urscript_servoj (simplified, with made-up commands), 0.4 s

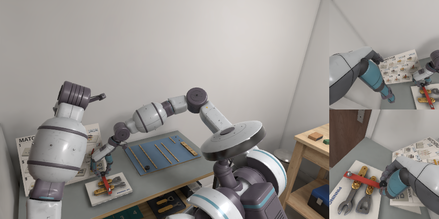R joints 157 8 -121 89 126 -31 -2, 745 236 78, -2 2 -100, 41 91 1, 20, tips 21 35 153, 33 76 154, 9 75 154. L joints 145 68 -55 106 82 -96 38, 659 396 450, 24 -8 -97, -97 -4 -24, 119, tips 22 14 152, 30 -130 154, 6 -130 154. Torso joints 271. Base. Camera -164 690 884, 64 -65 -40, -70 -71 3
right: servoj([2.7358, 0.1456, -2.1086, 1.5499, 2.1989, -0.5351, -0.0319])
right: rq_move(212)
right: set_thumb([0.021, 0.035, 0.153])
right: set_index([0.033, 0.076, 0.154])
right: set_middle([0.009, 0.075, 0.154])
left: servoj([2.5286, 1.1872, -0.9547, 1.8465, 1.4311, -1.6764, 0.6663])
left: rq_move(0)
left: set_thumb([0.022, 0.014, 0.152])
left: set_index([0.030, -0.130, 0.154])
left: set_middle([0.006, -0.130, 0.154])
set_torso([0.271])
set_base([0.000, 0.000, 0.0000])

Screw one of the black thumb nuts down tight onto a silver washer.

right: servoj([2.9519, -0.0116, -2.3484, 1.6323, 2.1181, -0.3502, 0.5266])
right: rq_move(243)
right: set_thumb([0.023, 0.052, 0.149])
right: set_index([0.032, 0.069, 0.152])
right: set_middle([0.008, 0.070, 0.152])
left: servoj([2.5267, 1.1892, -0.9550, 1.8473, 1.4310, -1.6742, 0.6656])
set_base([0.000, 0.000, 0.0001])
